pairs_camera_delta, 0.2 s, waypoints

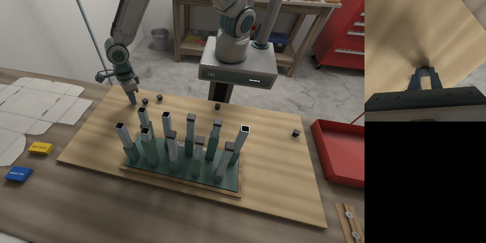R -217 -95 748, 1 63 78, -53 -65 54, 20. Base. Camera 559, -1 -63 -77

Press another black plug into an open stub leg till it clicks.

position x=-1 y=-1 z=+0 grip=-20 | base forward=+0 left=+0 turn_left=+0.0
